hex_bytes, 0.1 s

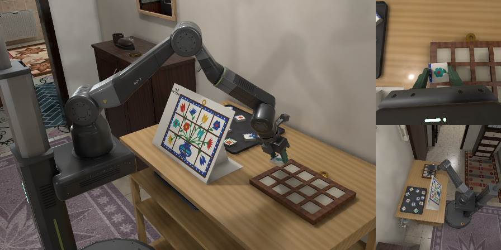R 304 766 1215, 36 89 29, 63 0 -77, 49. Base. Camera 854, -3 45 89, 100 6 0

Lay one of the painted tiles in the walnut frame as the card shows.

7B885083D7E0807847A5A800800800
